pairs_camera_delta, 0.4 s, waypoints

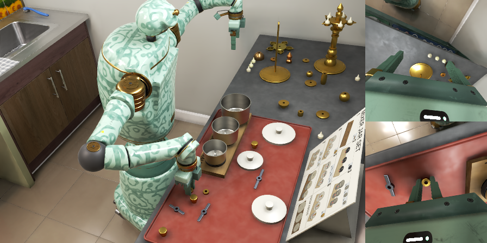R 27 242 1350, 9 77 64, 44 -60 67, 21. L 253 -387 1811, 9 77 63, 25 -63 73, 110. Base. Camera 1061, -9 -77 -63

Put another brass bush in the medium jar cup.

R: position x=+0 y=-6 z=-4 rotation rx=+0.1 ry=-0.2 rz=+0.1 grip=-21 | L: position x=+1 y=+0 z=+0 | base forward=+0 left=+0 turn_left=+0.0
